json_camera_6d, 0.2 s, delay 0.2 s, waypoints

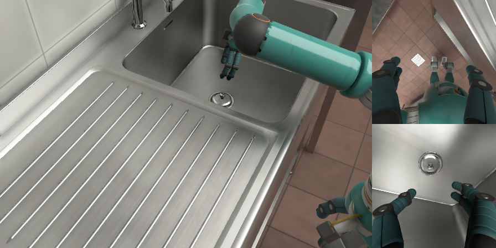R 129 -186 1326, -28 71 65, 2 67 -74, 71, tips 0 -45 145, 12 43 147, -12 42 147. L 235 189 581, 0 67 74, -28 -71 64, 126, tips 0 75 145, 12 -74 147, -12 -74 147. Camera 1007, 0 -67 -74
{"right": {"position": [0.129, -0.186, 1.326], "rotation": [0.961, 0.194, 0.197, 0.015, 0.675, -0.738], "gripper": 0.071, "thumb": [0.000, -0.045, 0.145], "index": [0.012, 0.043, 0.147], "middle": [-0.012, 0.042, 0.147]}, "left": {"position": [0.235, 0.189, 0.581], "rotation": [-0.960, 0.208, -0.187, -0.280, -0.713, 0.643], "gripper": 0.126, "thumb": [0.000, 0.075, 0.145], "index": [0.012, -0.074, 0.147], "middle": [-0.012, -0.074, 0.147]}}

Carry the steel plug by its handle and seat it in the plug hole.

{"right": {"position": [0.128, -0.219, 1.289], "rotation": [0.959, 0.195, 0.204, 0.024, 0.663, -0.748], "gripper": 0.071, "thumb": [0.000, -0.045, 0.145], "index": [0.012, 0.044, 0.146], "middle": [-0.012, 0.042, 0.146]}, "left": {"position": [0.234, 0.189, 0.581], "rotation": [-0.960, 0.208, -0.187, -0.280, -0.713, 0.643], "gripper": 0.126, "thumb": [0.000, 0.075, 0.145], "index": [0.012, -0.074, 0.147], "middle": [-0.012, -0.074, 0.147]}}
